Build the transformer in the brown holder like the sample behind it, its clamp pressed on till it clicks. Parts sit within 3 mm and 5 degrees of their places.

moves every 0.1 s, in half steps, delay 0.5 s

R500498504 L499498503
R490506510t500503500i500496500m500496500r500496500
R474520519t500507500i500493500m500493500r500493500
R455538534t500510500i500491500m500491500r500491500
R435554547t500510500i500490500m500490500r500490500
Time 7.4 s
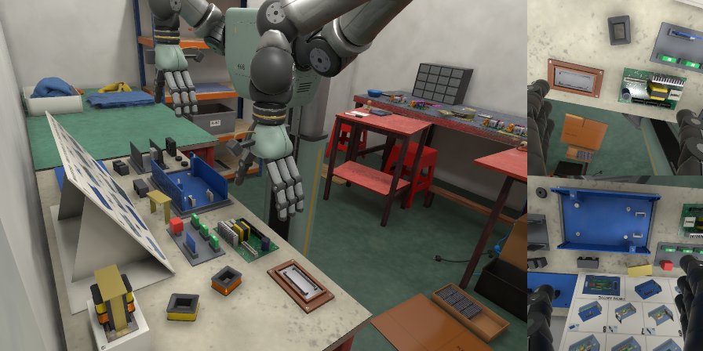C526 R441552460500600500570500428126t500425645i523574647m500574647r477574647e404461522 L503576390499600500432500573126t500576645i523426647m500426647r477426647e566465405

R422564554t500509500i500490500m500490500r500490500
R421570555t500507499i500490499m500490499r500490499e455538550
R421572555t500506499i500489499m500489499r500489499e460538552 L502498504
R424570553t500506500i500496500m500496500r500496500
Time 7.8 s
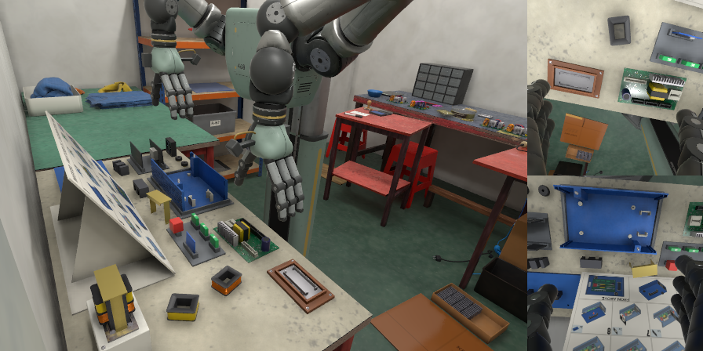C526 R437555462500600500570500428120t500430646i523568647m500568647r477568647e402462524 L503576390499600500432500573126t500576645i523426647m500426647r477426647e566465405

R424572553t500507499i500496500m500496500r500496500
R421574555t500501500
R422574554499500503500t500506501i500492500m500492500r500492500
R424576553t500499500i500499500m500499500r500499500
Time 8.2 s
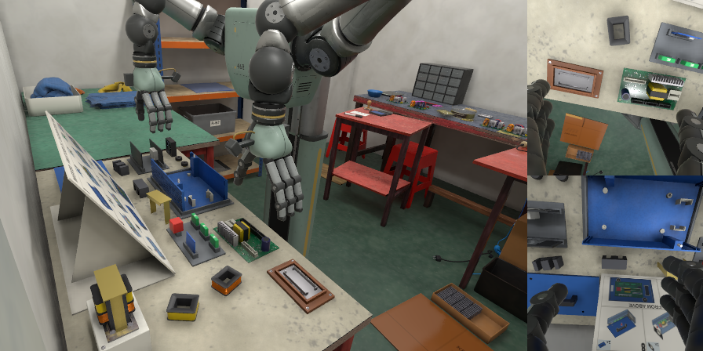C526 R421570474501600500570500428097t500440645i523555647m500555647r477555647e392471535 L502576390500600500432500573126t500576645i523426647m500426647r477426647e566465405

R429574553t500503499e479558548
R430572552t500503499e481564549
R442560543e486560544
R459542529500498500500t500502500e491544530
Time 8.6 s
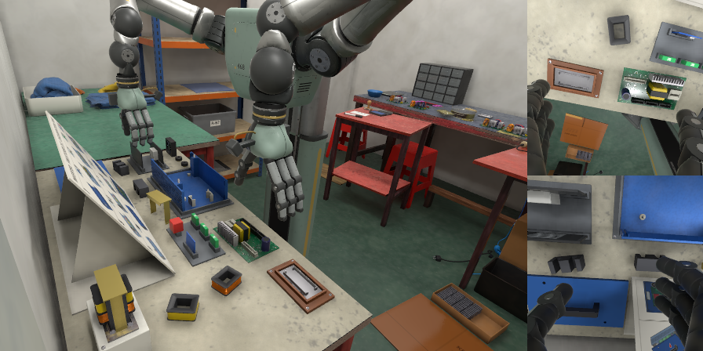C526 R404586485501600500570500428087t500445645i523550646m500550646r477550646e383481547 L503576390499600500432500573126t500576645i523426647m500426647r477426647e567465405

R479522516
R494506506
hold
hold
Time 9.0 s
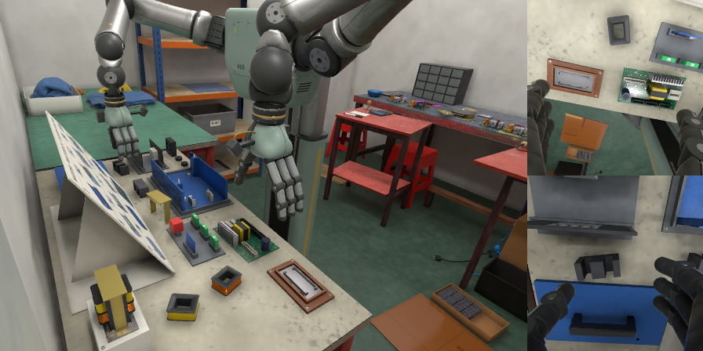C526 R388603496500600500570500428083t500448645i523549646m500549646r477549646e379494558 L503576390499600500432500573126t500576645i523426647m500426647r477426647e567465405

hold
L501498502
hold
R502498504
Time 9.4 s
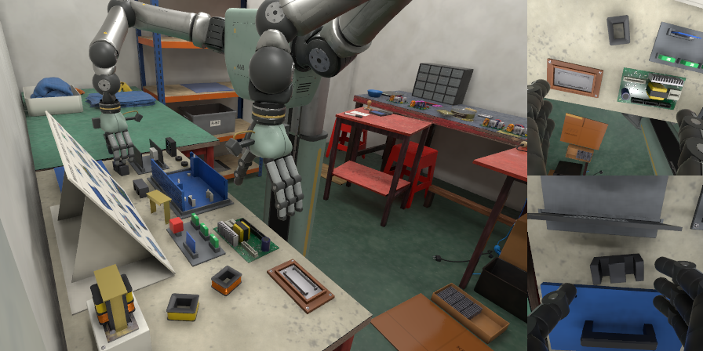C526 R384607499501600500570500429082t500449645i523549646m500549646r477549646e378500563 L502576390500600500432500573126t500576645i523426647m500426647r477426647e567465405

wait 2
R503498501
R505502502
R509510504t500502500i500498500m500498500r500498500
R509520504501498502500t500503500
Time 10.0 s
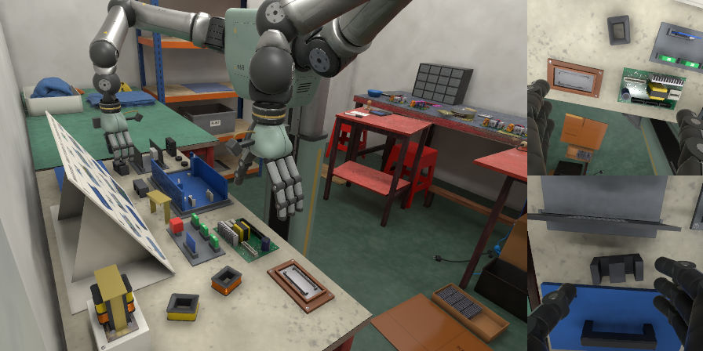C526 R384607499500600500570500429082t500449645i523549646m500549646r477549646e378500563 L502576390500600500432500573126t500576645i523426647m500426647r477426647e567465405

R506526503t500509500i500495500m500495500r500495500e495522496
R503528501t500502500i500497500m500497500r500497500
R501526502t500504500i500496500m500496500r500496500
R501518502t500505500i500495500m500495500r500495500
R501508502t500508500i500495500m500495500r500495500
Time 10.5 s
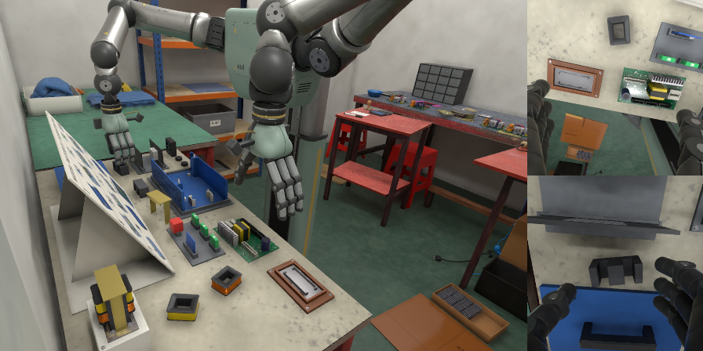C526 R385608499500600500570500429081t500449645i523549646m500549646r477549646e377500563 L502576390500600500432500573126t500576645i523426647m500426647r477426647e567465405

Rt500504500i500495500m500495500r500495500
Rt500501500i500499500m500499500r500499500
Rt500506499i500497500m500497500r500497500
Rt500515498i500493500m500493500r500493500
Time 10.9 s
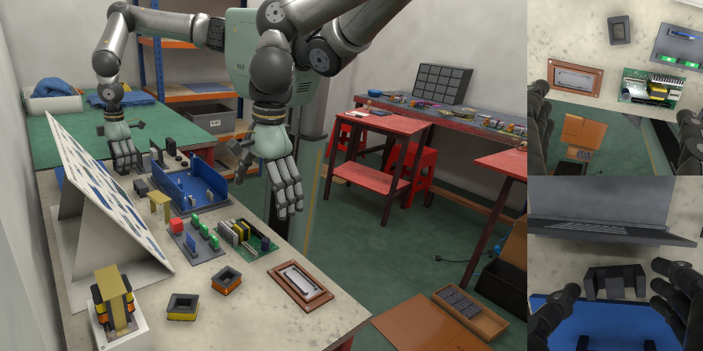C526 R385614499500600501571501430073t500454645i523545646m500545646r477545646e377505561 L502576390500600500432500573126t500576645i523426647m500426647r477426647e567465405

Rt500522496i500489499m500489499r500489499
Rt500519496m500488499
R504496500t500515497i500493499m500485498r500493499
R509486495t500507499i500499500m500487499r500499500
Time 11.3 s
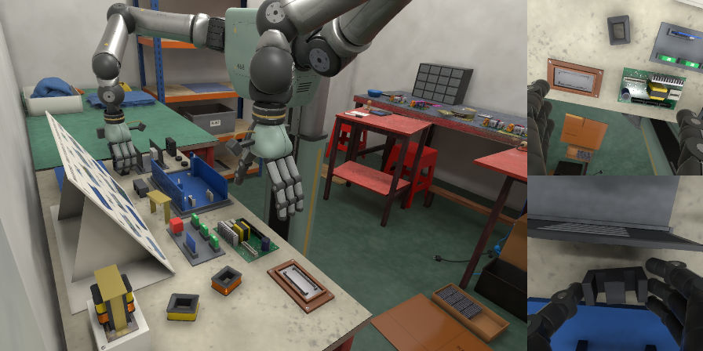C526 R385615499500600500571501430063t500459645i523540646m500540646r477540646e377505561 L503576390500600500432500573126t500576645i523426647m500426647r477426647e567465405

R515472485t500504500i500502501m500488499r500502501
R534460463498504501500t500502500i500504501m500489499r500504501
R555454438498510501500t500502500i500504501r500504501
R570454423500514500500t500502500i500503500m500491500r500503500e511478412
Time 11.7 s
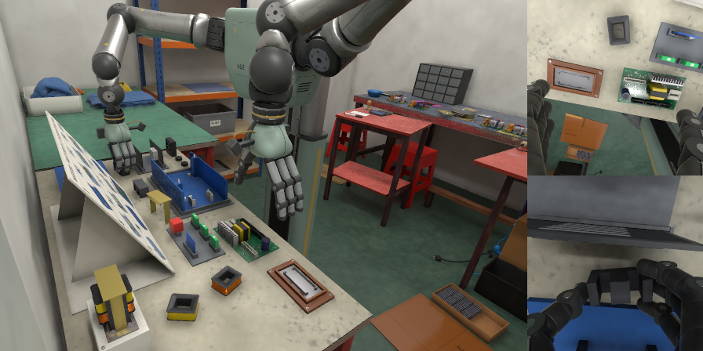C526 R385615499500600500571501430059t500466644i523530646m500543647r477530646e377505561 L502576390500600500432500573126t500576645i523426647m500426647r477426647e567465405

R580454413499518498500t500502500i500503500r500503500e519474398
R583454411499520498500t500502500
R583456411499522498500m500493499
R580458413500522500500t500502499e542470397
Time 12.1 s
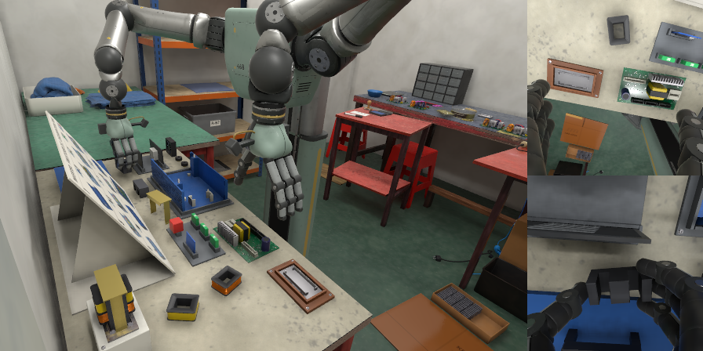C526 R391609493499600500569500428061t500464645i523531646m500543647r477531646e377503558 L502576390500600500432500573126t500576645i523426647m500426647r477426647e567465405

R580460413500522500500e553458398
R581460410499524498500i500501500r500501500e558476402
R583462411499524498500t500503500e560486410
R583464414499522498500t500504500i500499500r500499500e574472411
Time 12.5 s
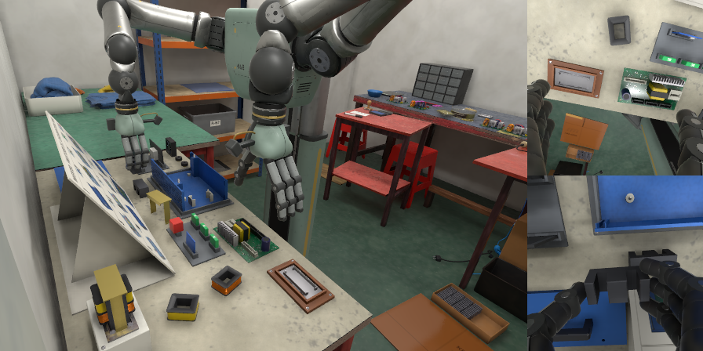C526 R408599474500600500559500419061t500462645i523534646m500541647r477534646e381498538 L503576390500600500432500573126t500576645i523426647m500426647r477426647e566465405

R580466413497520499500t500506500m500493500e582474416
R580470413498518501500t500507499m500492499e582492421
R576478422500516500500t500506499m500493499e580506429
R559488440499512498500t500504499e564508446
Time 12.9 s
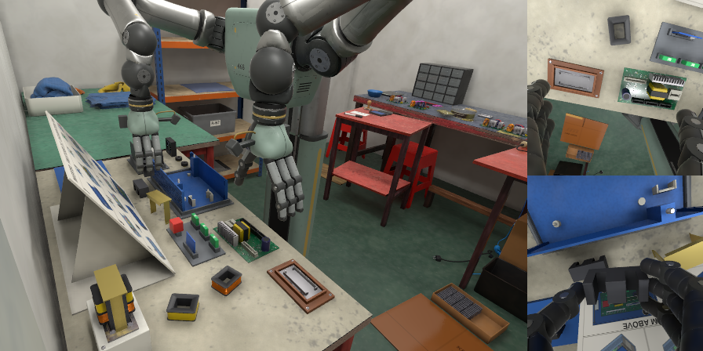C526 R425591454500600501543501410061t500461645i523534646m500540647r477534646e391492515 L503576390500600500432500573126t500576645i523426647m500426647r477426647e566465405

R538496461497506499500i500501500m500494500r500501500
R517498481t500503500
R505498497t500503500
hold
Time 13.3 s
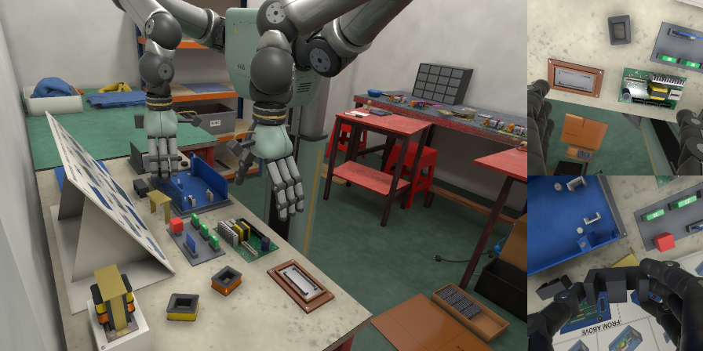C526 R443585434500600501529501404061t500462645i523534646m500540647r477534646e409488497 L503576390500600500432500573126t500576645i523426647m500426647r477426647e566465405

hold
Rm500494499
Rt500504500
hold
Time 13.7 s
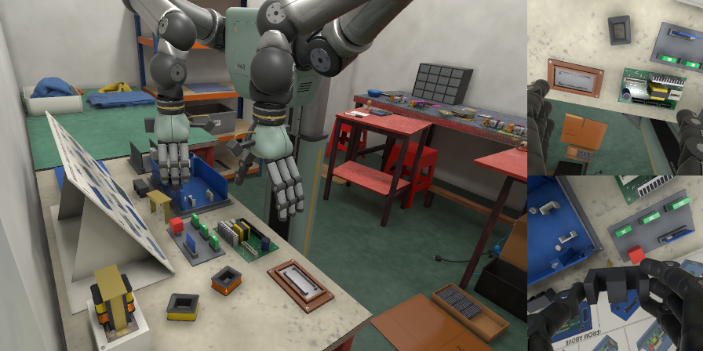C526 R450584425500600500525500403061t500461645i523534646m500541647r477534646e419489489 L503576390500600500432500573126t500576645i523426647m500426647r477426647e566465405

R498496505500502500500
Rt500505499
hold
R499498503
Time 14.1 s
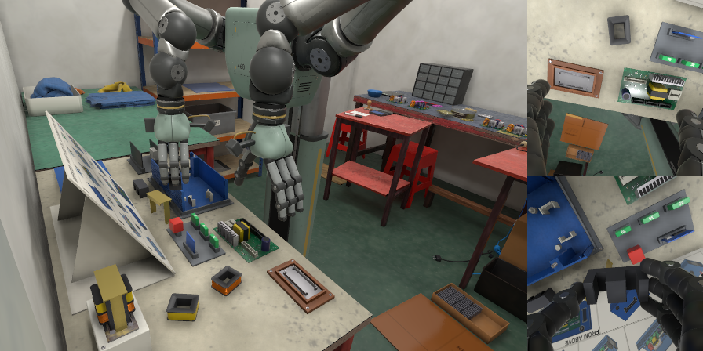C526 R450584425500600500525500403061t500461645i523534646m500540647r477534646e419489489 L503576390500600500432500573126t500576645i523426647m500426647r477426647e566465405

Rt500503499
Rt500503500 B500503504
B501512514
B502525528
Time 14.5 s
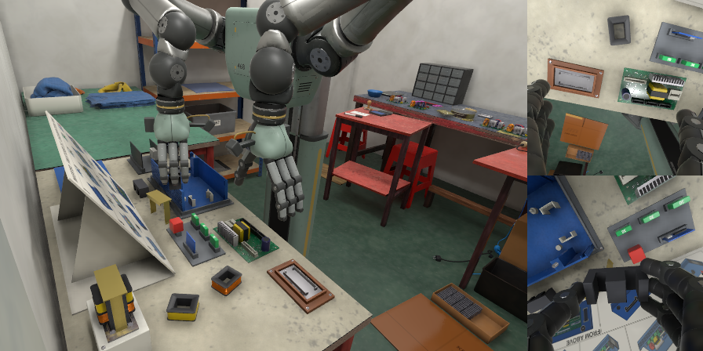C526 R450584426500600500525500403061t500461645i523534646m500540647r477534646e418489489 L503576390500600500432500573126t500576645i523426647m500426647r477426647e566465405

Rt500505499m500493499 B502537542
B501546552
Ri500499500r500499500 B501551558
Rt500504500m500494500 B502554562
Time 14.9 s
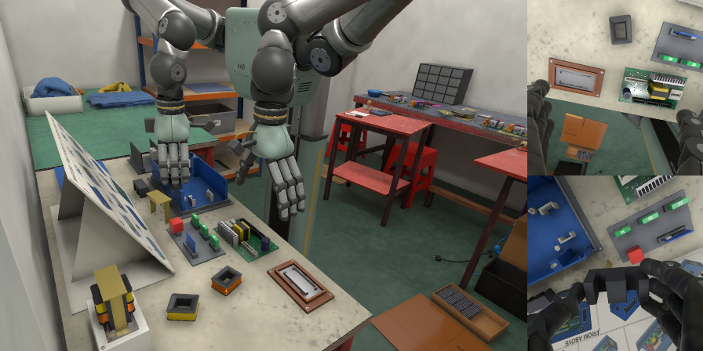C526 R451584425500600500525500403061t500461645i523534646m500540647r477534646e419489488 L504576389500600500431500572126t500576645i523426647m500426647r477426647e567465405

Ri500500501r500500501 B502551560
R497496506i500501500r500501500 B501546554
Rt500503500 B501538544
B501527532
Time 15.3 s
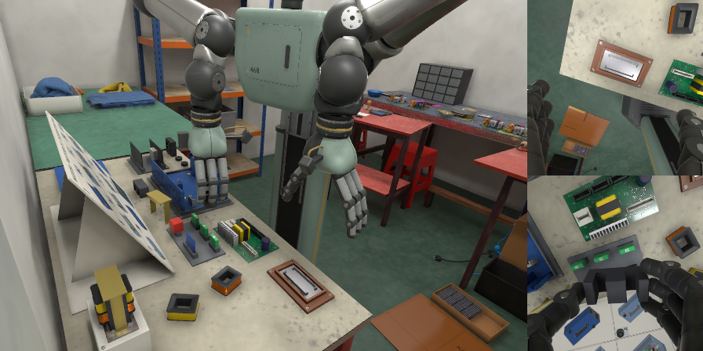C526 R477585404501600500538500408061t500461645i523534646m500540647r477534646e434489466 L535576376500600500422500562126t500576645i523426647m500426647r477426647e591465401

B501514517
Rt500504499
Rt500505499i500499500m500493499r500499500
Rt500506499
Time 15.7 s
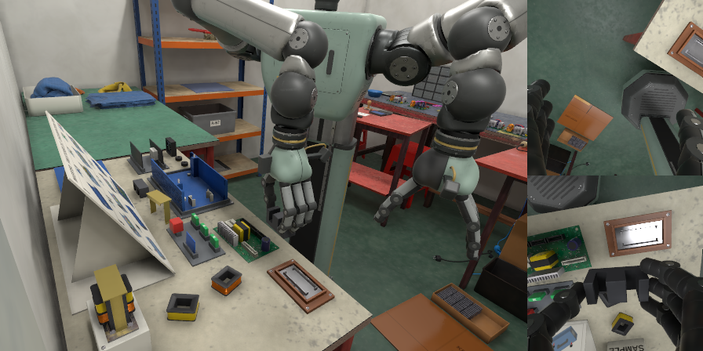C526 R516584383500600500554500416061t500461645i523534647m500540647r477534647e463489436 L577576365499600500412499548126t500576645i523426647m500426647r477426647e629465400

hold
Rt500504500
Rm500494499
Rt500503500
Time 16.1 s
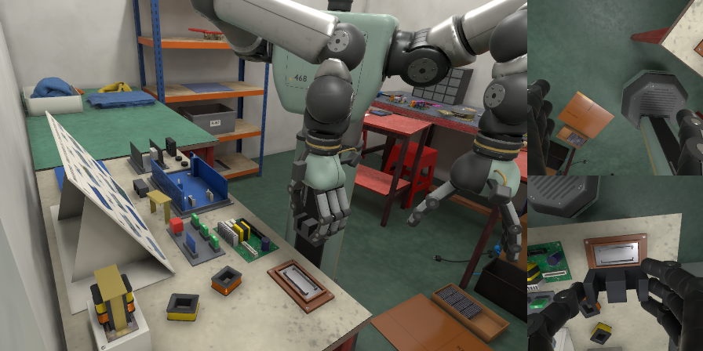C526 R525584379500600500558500418061t500461645i523535647m500540647r477535647e473489427 L588576365499600500410500544126t500576645i523426647m500426647r477426647e642465401

Ri500501500r500501500
hold
hold
R500522500
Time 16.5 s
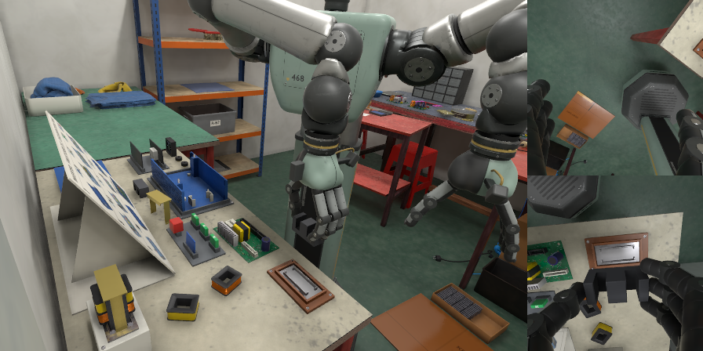C526 R526584379500600500558500418061t500461645i523534647m500540647r477534647e473489427 L588576364499600500410500544126t500576645i523426647m500426647r477426647e642465401

R499552498t500505499i500499500r500499500
R496580497
R495592496
R494582497498498501500
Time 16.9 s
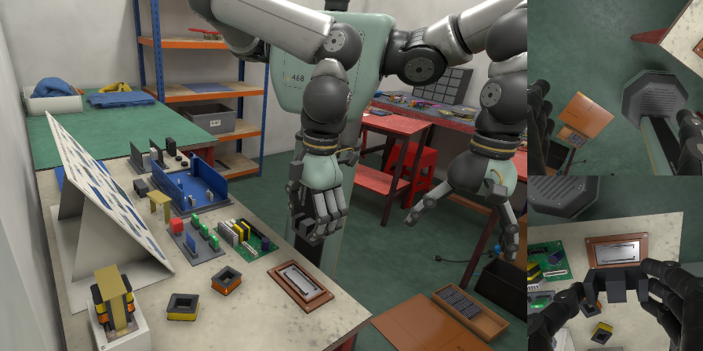C526 R525584379500600500557500418061t500461645i523535647m500540647r477535647e473489427 L587576364500600500410500544126t500576645i523426647m500426647r477426647e641465401

R496552497t500504500
R499526503t500503500
Ri500501500r500501500
hold
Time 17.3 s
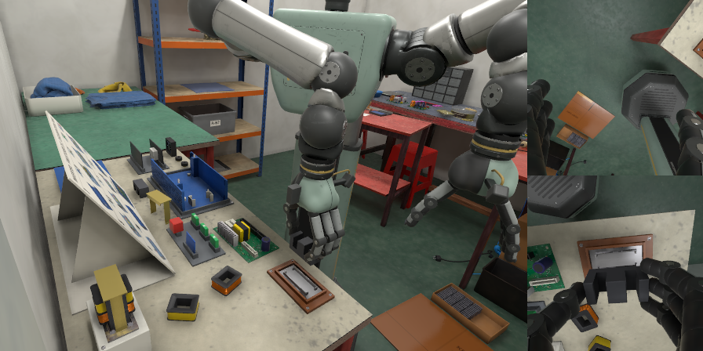C526 R525598378500600500557500418061t500461645i523534647m500540647r477534647e474496425 L587576364500600500410500544126t500576645i523426647m500426647r477426647e642465401

hold
R502502504499500503500e517498498
R503508505500498504500e523500496
R503508505500498504500t500504500i500499500r500499500
